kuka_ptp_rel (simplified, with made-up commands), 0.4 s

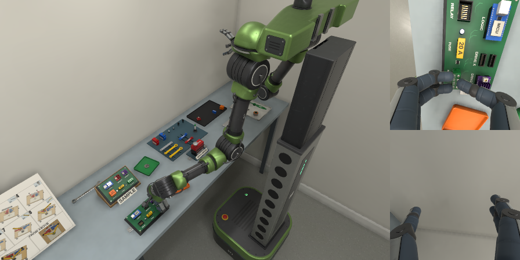R joints 10 15 135 0 -112 0, 615 -313 463, 96 -17 -21, 20 -4 98, 126, tips 0 -75 146, 12 74 147, -12 74 147. L joints 80 2 91 41 -83 102, 226 614 38, 3 1 -100, 100 6 3, 5, tips 0 11 128, 12 -11 130, -12 -10 130. Torso joints 752. Base. Camera -357 946 1077, 53 -54 -65, -72 -70 -1

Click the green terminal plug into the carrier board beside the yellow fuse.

R: PTP_REL {A1 0.01, A2 0.06, A3 -0.13, A4 0.01, A5 0.04, A6 0.00}
L: PTP_REL {A1 -0.58, A2 0.15, A3 0.24, A4 -0.14, A5 0.08, A6 0.69}
L: GRIP(0.0)
